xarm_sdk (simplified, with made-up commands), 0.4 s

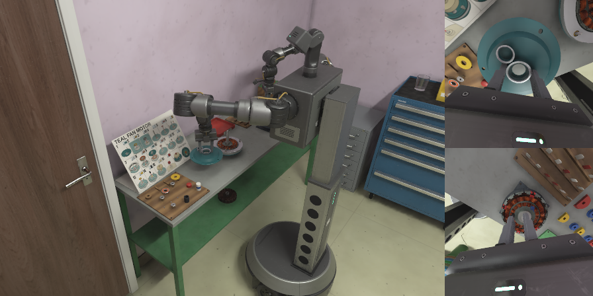R 448 -367 185, 0 0 -100, 73 -68 -1, 19. L 473 229 121, 0 0 -100, -71 -71 0, 49. Base. Camera -487 1381 1121, 50 -67 -55, -80 -59 0
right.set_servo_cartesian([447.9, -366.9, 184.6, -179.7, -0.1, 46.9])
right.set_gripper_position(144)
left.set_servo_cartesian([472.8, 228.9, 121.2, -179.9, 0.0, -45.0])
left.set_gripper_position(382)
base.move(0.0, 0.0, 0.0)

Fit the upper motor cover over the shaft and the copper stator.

right.set_servo_cartesian([448.1, -367.4, 184.5, -179.7, -0.1, 46.9])
left.set_servo_cartesian([474.6, 205.9, 145.5, -179.9, 0.2, -20.7])
left.set_gripper_position(306)
